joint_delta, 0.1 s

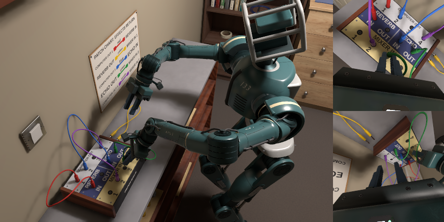R joints 84 22 -66 93 65 -84 36, 565 -19 230, 49 28 -82, -50 87 0, 32. L joints 113 31 -125 97 70 -51 77, 600 155 121, 58 0 -81, 0 -100 0, 12. Torso joints 375. Base. Camera 543 896 1078, -10 -72 -69, -99 15 -1

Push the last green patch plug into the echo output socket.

L492499498499489503508488 B500500500
